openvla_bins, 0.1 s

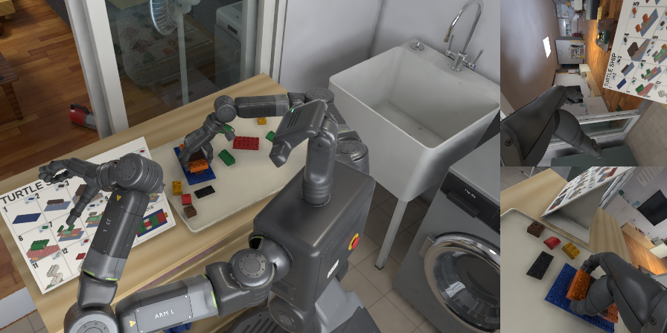R -178 -11 1607, -3 70 71, -93 24 -29, 63, tips 15 8 124, 24 86 125, 6 86 125, -10 43 56, -22 42 51. L -404 70 1012, -73 65 20, 51 72 -46, 96, tips 15 12 123, 21 -106 124, 4 -106 125, -13 -107 122, -28 -104 102. Base. Camera 1201, 4 -70 -72

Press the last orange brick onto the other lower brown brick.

128 125 125 128 128 128 188 128 125 128 128 132 128 128 132 128 128 127 130 128 127 128 128 128 128 128 128 128 255 128 128 128 128 128 128 128 128 128 128 128 128 128 128 128 128 128 128
